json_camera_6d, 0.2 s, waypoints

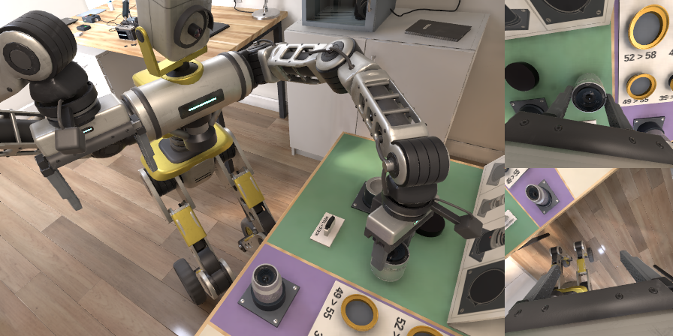R -210 20 498, 12 74 67, -81 46 -37, 110. L 242 145 570, 12 74 66, -80 46 -37, 58. Base. Camera 1376, -12 -74 -66
{"right": {"position": [-0.210, 0.020, 0.498], "rotation": [0.577, 0.494, -0.651, -0.808, 0.462, -0.365], "gripper": 0.110}, "left": {"position": [0.242, 0.145, 0.570], "rotation": [0.584, 0.490, -0.647, -0.803, 0.465, -0.373], "gripper": 0.058}, "base": [0.000, 0.000, 0.000]}

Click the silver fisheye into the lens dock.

{"right": {"position": [-0.210, 0.020, 0.498], "rotation": [0.577, 0.494, -0.651, -0.808, 0.462, -0.365], "gripper": 0.110}, "left": {"position": [0.241, 0.140, 0.566], "rotation": [0.602, 0.480, -0.639, -0.790, 0.475, -0.387], "gripper": 0.040}, "base": [0.000, 0.000, 0.000]}
